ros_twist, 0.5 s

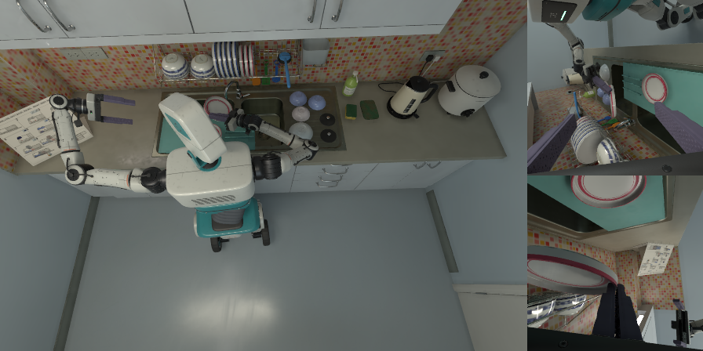R 459 19 234, 45 86 -22, -84 49 22, 3. L 402 362 398, 8 -86 -50, -5 50 -86, 128. Base. Camera -391 -174 1350, 39 -3 -92, -12 -99 -2

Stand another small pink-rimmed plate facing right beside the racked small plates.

right_twist: {linear: {x: 0.058, y: -0.157, z: 0.182}, angular: {x: 0.67, y: 0.31, z: -0.39}}
right_gripper: {position: 0.000}
left_twist: {linear: {x: 0.000, y: 0.000, z: 0.000}, angular: {x: 0.00, y: 0.00, z: 0.00}}
left_gripper: {position: 0.128}
cmd_vel: {linear: {x: 0.000, y: 0.000}, angular: {z: 0.000}}
